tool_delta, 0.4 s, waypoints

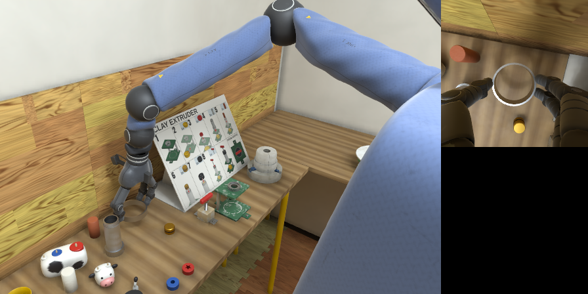R -240 661 841, -16 98 9, 48 0 88, 81, tips 0 -54 177, 15 49 178, -15 50 178. Camera 721, 2 47 88, 100 -4 0

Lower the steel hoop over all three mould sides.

R529501339500500500486t500517498i500485498m500486498
